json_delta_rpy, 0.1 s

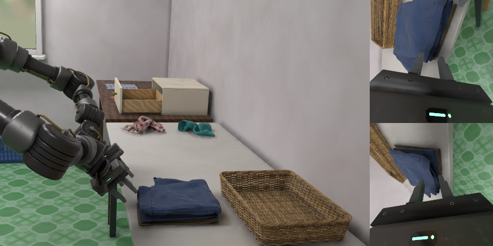R 568 -89 99, 65 26 -72, -74 0 -67, 36. L 569 40 100, 66 -25 -71, -74 -6 -67, 35. Base. Camera 458 -1363 666, 21 95 -24, 98 -20 6

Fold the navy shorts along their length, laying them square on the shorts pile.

{"right": {"position": {"x": -1.6, "y": -0.4, "z": 0.4}, "rotation": {"roll": -0.2, "pitch": 0.9, "yaw": 0.0}}, "left": {"position": {"x": 0.8, "y": 0.8, "z": 0.0}, "rotation": {"roll": -0.7, "pitch": 1.0, "yaw": 2.2}}}
